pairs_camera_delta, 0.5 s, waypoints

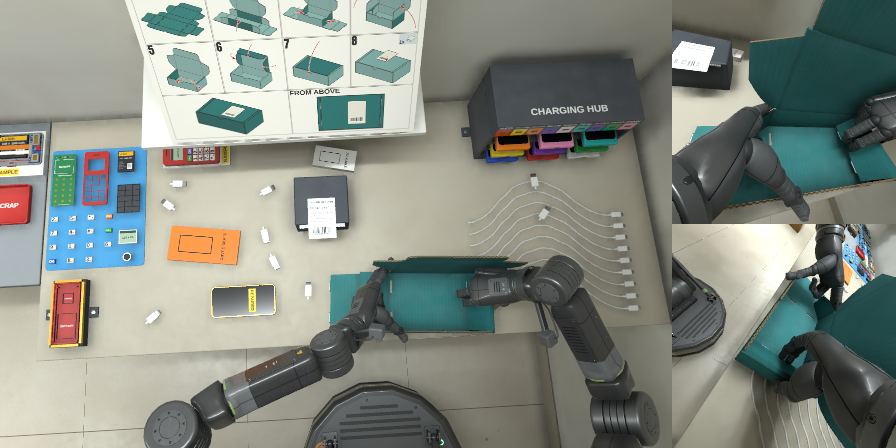R 324 162 1108, 17 21 96, -98 4 17, 34, tips 16 30 125, 24 79 125, 6 78 125, -10 41 61, -22 40 55. L 139 169 1104, 77 15 62, 13 92 -37, 96, tips 14 30 114, 23 -137 104, 5 -127 121, -9 -33 68, -20 -34 62. Base. Camera 1984, 0 -22 -98

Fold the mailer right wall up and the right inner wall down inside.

R: position x=+0 y=+1 z=+4 rotation rx=-0.1 ry=-3.5 rz=+0.8 grip=-22 thumb thumb_x=-2 thumb_y=+12 thumb_z=-4 index index_x=+0 index_y=-5 index_z=+0 middle middle_x=+0 middle_y=-5 middle_z=-1 ring ring_x=+0 ring_y=+1 ring_z=-4 little little_x=+0 little_y=+2 little_z=-3 | L: position x=+2 y=+2 z=+0 rotation rx=-0.2 ry=+0.1 rz=+0.5 thumb thumb_x=-4 thumb_y=-2 thumb_z=+1 index index_x=+2 index_y=+0 index_z=+0 middle middle_x=+0 middle_y=+8 middle_z=+4 ring ring_x=+0 ring_y=+0 ring_z=-1 little little_x=+1 little_y=-1 little_z=-1 | base forward=+0 left=+0 turn_left=+0.0
